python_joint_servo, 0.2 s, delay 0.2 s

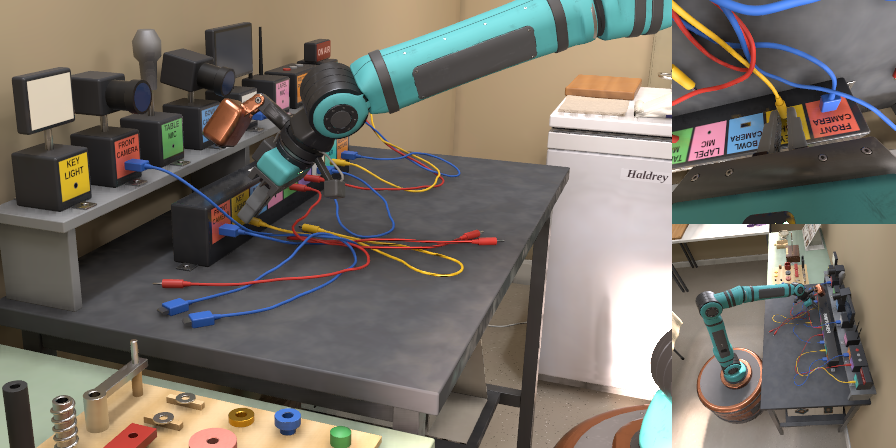R joints -24 2 108 -25 39 42, 745 237 57, 60 -2 -80, 5 100 0, 10. Camera 210 1381 463, 31 -89 -32, -94 -33 1
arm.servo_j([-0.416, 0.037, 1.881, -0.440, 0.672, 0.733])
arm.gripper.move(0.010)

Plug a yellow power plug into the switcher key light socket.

arm.servo_j([-0.358, 0.022, 1.908, -0.245, 0.743, 0.484])
arm.gripper.move(0.000)
